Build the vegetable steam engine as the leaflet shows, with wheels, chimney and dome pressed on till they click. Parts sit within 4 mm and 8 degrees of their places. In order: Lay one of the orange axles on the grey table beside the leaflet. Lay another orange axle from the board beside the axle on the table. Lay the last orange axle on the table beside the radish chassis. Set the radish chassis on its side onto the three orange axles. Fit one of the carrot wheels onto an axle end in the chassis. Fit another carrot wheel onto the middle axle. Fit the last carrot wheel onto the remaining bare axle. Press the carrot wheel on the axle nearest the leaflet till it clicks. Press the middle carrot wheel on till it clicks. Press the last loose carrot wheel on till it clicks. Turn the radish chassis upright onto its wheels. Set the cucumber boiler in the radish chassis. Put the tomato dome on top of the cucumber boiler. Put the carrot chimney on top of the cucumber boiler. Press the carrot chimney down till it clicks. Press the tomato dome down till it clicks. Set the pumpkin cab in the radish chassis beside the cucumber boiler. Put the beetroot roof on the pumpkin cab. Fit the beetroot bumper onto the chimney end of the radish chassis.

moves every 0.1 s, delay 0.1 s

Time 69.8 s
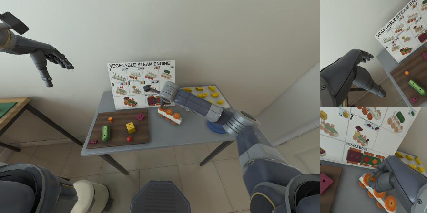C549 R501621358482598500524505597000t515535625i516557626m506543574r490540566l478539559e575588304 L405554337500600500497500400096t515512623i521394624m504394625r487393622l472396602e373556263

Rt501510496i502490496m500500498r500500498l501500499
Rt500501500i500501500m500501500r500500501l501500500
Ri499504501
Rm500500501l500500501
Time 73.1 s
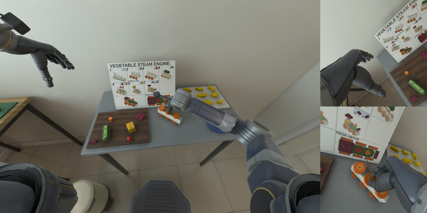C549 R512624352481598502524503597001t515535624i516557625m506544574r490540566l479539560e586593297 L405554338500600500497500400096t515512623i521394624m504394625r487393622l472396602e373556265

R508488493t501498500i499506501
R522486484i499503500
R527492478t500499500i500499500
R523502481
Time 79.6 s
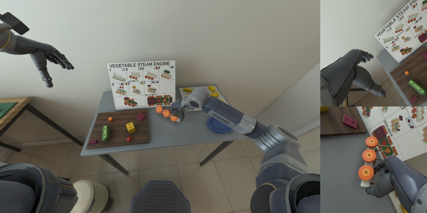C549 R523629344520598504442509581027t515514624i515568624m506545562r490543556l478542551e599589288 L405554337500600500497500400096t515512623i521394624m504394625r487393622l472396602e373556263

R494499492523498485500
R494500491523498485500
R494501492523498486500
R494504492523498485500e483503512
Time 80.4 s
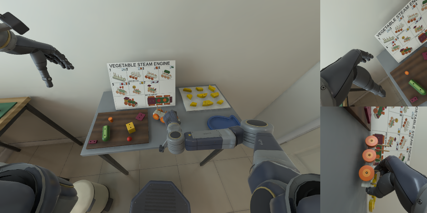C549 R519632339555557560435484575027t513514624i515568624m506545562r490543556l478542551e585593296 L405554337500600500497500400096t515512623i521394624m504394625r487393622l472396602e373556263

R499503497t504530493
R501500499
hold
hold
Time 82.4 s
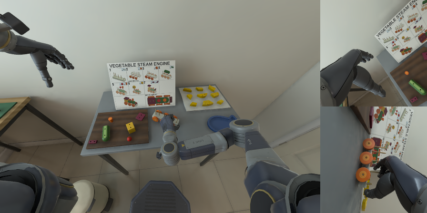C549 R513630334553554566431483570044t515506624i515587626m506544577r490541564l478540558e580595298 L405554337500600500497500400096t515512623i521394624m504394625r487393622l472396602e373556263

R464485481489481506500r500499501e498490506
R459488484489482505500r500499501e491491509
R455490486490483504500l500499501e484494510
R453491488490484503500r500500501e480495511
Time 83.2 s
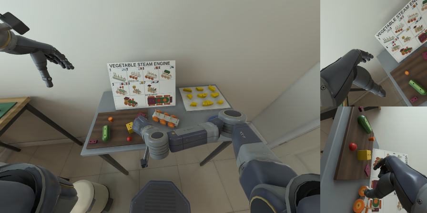C549 R472622322514578561406491533044t515506624i515587626m506544574r490540566l479539560e564589307 L405554337500600500497500400096t515512623i521394624m504394625r487393622l472396602e373556263

R453495491491486501500e471490508
R453496492491486501500e471489507
R452497492491485500500
R452498493491484499500
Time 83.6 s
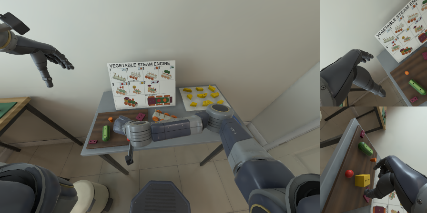C549 R450621318502586551401494513044t515506624i515587626m506544574r490540566l479539560e550584310 L405554337500600500497500400096t515512623i521394624m504394625r487393622l472396602e373556263

R453500494490483498500
R454503496488482497500
R459506498488481496500
R467508499489481496500
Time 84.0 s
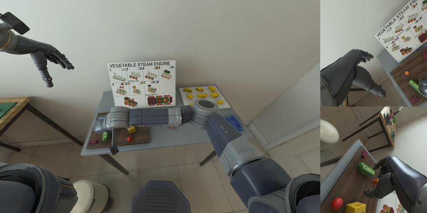C549 R430622316495593535401499487044t515506624i515587626m506544574r490540566l479539560e535579310 L405554337500600500497500400096t515512623i521394624m504394625r487393622l472396602e374556263

R479510501491485498500
R490511502494490499500
R498507501
R501502500
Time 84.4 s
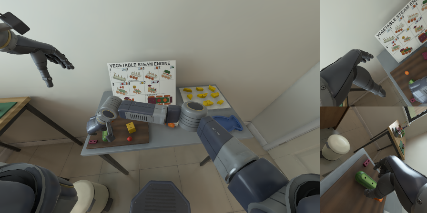C549 R423626316492597525404500471044t515506624i515587626m506544574r490540566l479539560e528581307 L405554337500600500497500400096t515512623i521394624m504394625r487393622l472396602e374556263

R502500499500500500500e499497501
hold
hold
R501499500
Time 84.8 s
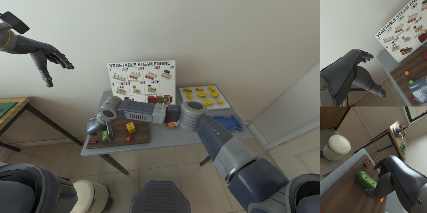C549 R423626316492597525404500471044t515506624i515587626m506544574r490540566l479539560e528580308 L405554337500600500497500400096t515512623i521394624m504394625r487393622l472396602e374556263

hold
R501505501t500505500i500497500
R500514503
R499519504i500496500
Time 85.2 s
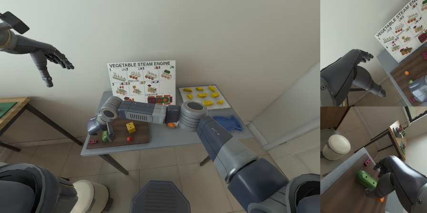C549 R423629317492597525404500471040t515510624i515585626m506544574r490540566l479539560e528581307 L405554337500600500497500400096t515512623i521394624m504394625r487393622l472396602e374556263

R499518504t500504500i500496500
R500512502t500504500i500496500
R501505500i500496500
Rt500503500i500495500
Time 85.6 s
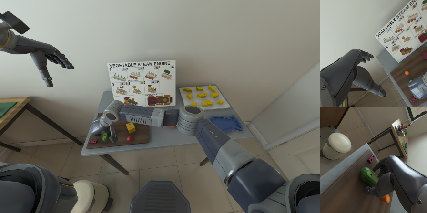C549 R422635319492597525404500471032t515514624i515579626m506544574r490540566l479539560e527584306 L405554337500600500497500400096t515512623i521394624m504394625r487393622l472396602e374556263

Rt500503500i500495500
Rt500504500i500494500
Rt500504500i500494500
Rt500504500i500494500
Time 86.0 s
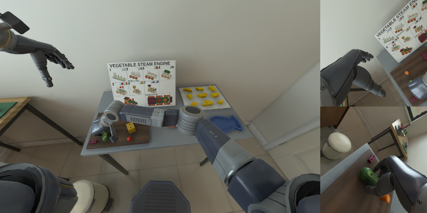C549 R422635319492597525404500471026t515518624i515573626m506544574r490540566l479539560e527584306 L405554337500600500497500400096t515512623i521394624m504394625r487393622l472396602e374556263

Rt500504500i500494500
Rt500504500i500493500
Rt500501500i500497499
Rt500509498i501490497m500500498r500500499l500500499
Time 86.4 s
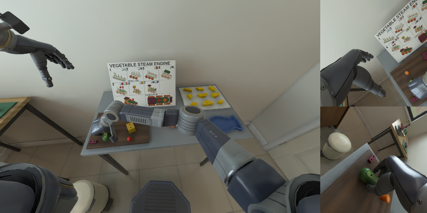C549 R422635319492597525404500471022t515520625i515569626m506544574r490540566l479539560e527584306 L405554337500600500497500400096t515512623i521394624m504394625r487393622l472396602e374556263

Rt501518496i502482495m500500497r500500497l501500497
Rt502524494i503478493m500500497
R503494499500498500500m500500497r500500497l501501497
R508485500500496500500t502524494i504478493m500500497r500500497l501500497
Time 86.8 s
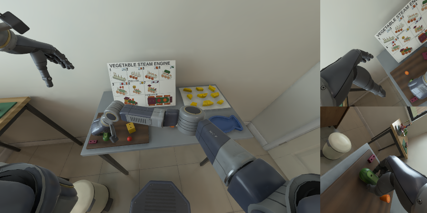C549 R423634319492597525405500470019t515522624i515567625m506544571r490540563l479539557e527584306 L405554337500600500497500400096t515512623i521394624m504394625r487393622l472396602e374556263

R519477504500492500500m500500497r500500497l501500498
R534476508500488500500m500500497r500500497l500500498e525493510
R544477511500486500500e534496509
R549480512500487500500m500500497r500501497l500500498e536499507
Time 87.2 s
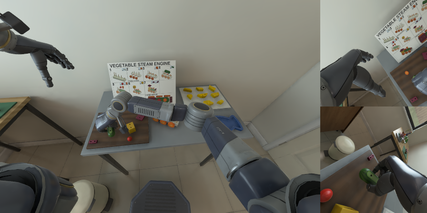C549 R435625322488596524411500455019t515522624i516567625m507544567r490540560l479539554e538582309 L405554337500600500497500400096t515512623i521394624m504394625r487393622l472396602e374556263

R550483512500488500500e536500504
R550484513500489500500m500500497l500501498e535500502
R551486513500490499500m500500497r499501498e534500500
R552487513499490499500e532500498
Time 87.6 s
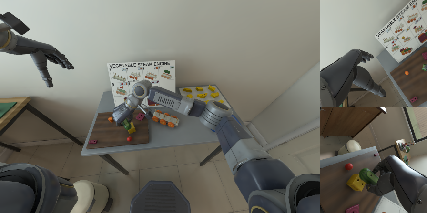C549 R457618328484596522419500441019t515522624i516567625m507544564r490541557l479540552e555582310 L405554337500600500497500400096t515512623i521394624m504394625r487393622l472396602e373556263

R552488513499490499500e531498497
R552490513500491500500m500501500r500502499l500501499e529498496
R552491513500490500500e527498495
R552492513499490499500e524497495
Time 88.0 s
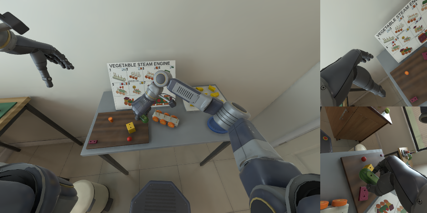C549 R479614334481596519429500429019t515522624i516567625m507545563r490543556l478541551e568582308 L405554337500600500497500400096t515512623i521394624m504394625r487393622l472396602e373556263

R552494513499489499500e521496495
R552496513500488499500e519495495
R549499512500487500500e515495496
R543503511500486500500e509495498
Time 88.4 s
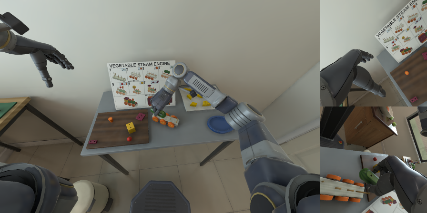C549 R500612339478596515443500418019t515522624i516567625m507545563r490543556l478541551e577581306 L405554337500600500497500400096t515512623i521394624m504394625r487393622l472396602e373556263

R532507508500488499500e503496500
R518512504500492499500e499500501
R507511501500496499500
R503505499
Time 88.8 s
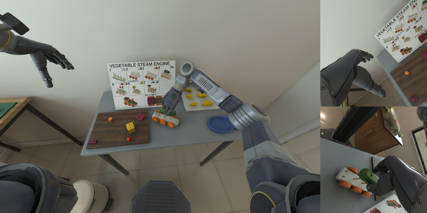C549 R509616342477596512454500411019t515522624i516567625m507545563r490543556l478541551e578580305 L405554337500600500497500400096t515512623i521394624m504394625r487393622l472396602e373556263

Rt503524493
R501499499500500500500
hold
hold
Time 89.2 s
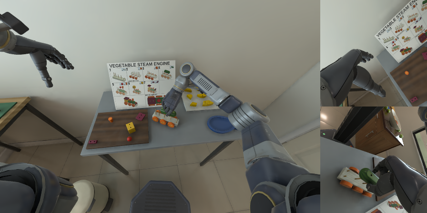C549 R509616342477597512454500411019t516522624i516567625m507545563r490543556l478541551e578580305 L405554337500600500497500400096t515512623i521394624m504394625r487393622l472396602e373556263

R501501499
R501503500500498501500
R501504500501497501500
R500504500501497501500
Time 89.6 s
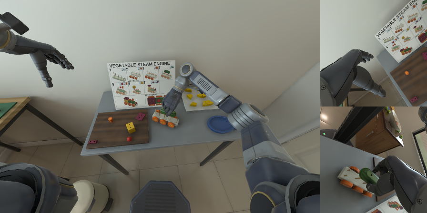C549 R509618342476596512457500410019t516522624i516567625m507545563r490543556l478541551e578581305 L405554337500600500497500400096t515512623i521394624m504394625r487393622l472396602e373556263

R500505500501498501500
R501505501501497501500
R501505501
R501505499500499501500
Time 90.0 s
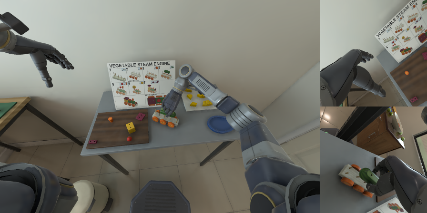C549 R509620343474596512460501408019t516522624i516567625m507545563r490543556l478541551e577582306 L405554337500600500497500400096t515512623i521394624m504394625r487393622l472396602e373556263

R501505499
R501505499
R501505499
R501504499
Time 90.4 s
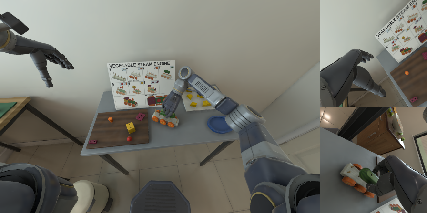C549 R509623343474596512460500408019t516522624i516567625m507545563r490543556l478541551e576583305 L405554337500600500497500400096t515512623i521394624m504394625r487393622l472396602e373556263

R501504499
R501505498
R501505498
R501505499
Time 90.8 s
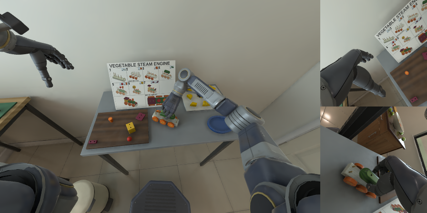C549 R509625343474596512460500408019t516522624i516567625m507545563r490543556l478541551e576584305 L405554337500600500497500400096t515512623i521394624m504394625r487393622l472396602e373556263

R501505499
R501505499
R501504499
R501504499
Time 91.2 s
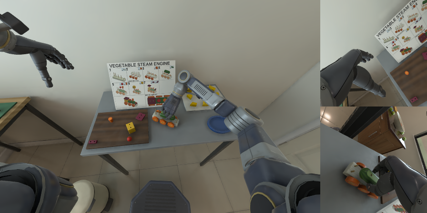C549 R509628343474596512460500408019t516522624i516567625m507545563r490543556l478541551e576585304 L405554337500600500497500400096t515512623i521394624m504394625r487393622l472396602e373556263

R501505499
R501504499
hold
hold
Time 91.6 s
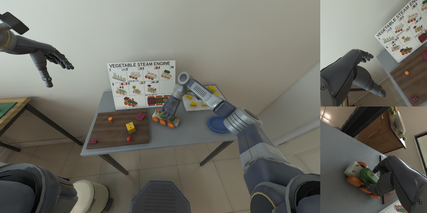C549 R509629343474596512460500408019t516522624i516567625m507545563r490543556l478541551e576586304 L405554337500600500497500400096t515512623i521394624m504394625r487393622l472396602e373556263

hold
hold
hold
R502500498e501497501
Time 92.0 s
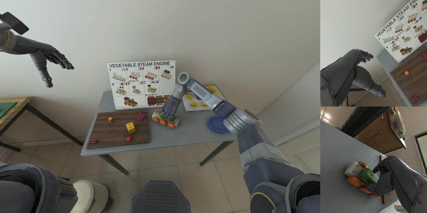C549 R509629343474596512460500408019t516522624i516567625m507545563r490543556l478541551e576586304 L405554337500600500497500400096t515512623i521394624m504394625r487393622l472396602e373556263

hold
hold
hold
Rt501512498i501488497
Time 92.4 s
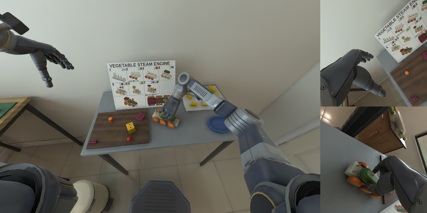C549 R509630343474596512460500408019t516522624i516567625m507545563r490543556l478541551e576586304 L405554337500600500497500400096t515512623i521394624m504394625r487393622l472396602e373556263

R500499499500500499500t499500500i500499500
Rt500499500i500501500
R501499499499500499500t500498500i500503500
R501499499499500499500t500497500i500503500
